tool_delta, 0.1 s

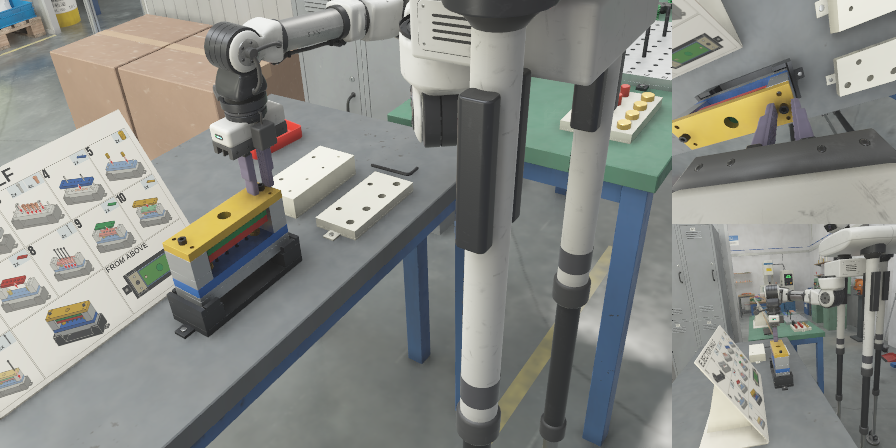R -177 538 934, 0 100 0, 69 0 72, 21. Base. Camera 698, -6 56 83, 99 10 0

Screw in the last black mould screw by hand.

R500500500500499437479 B500500500
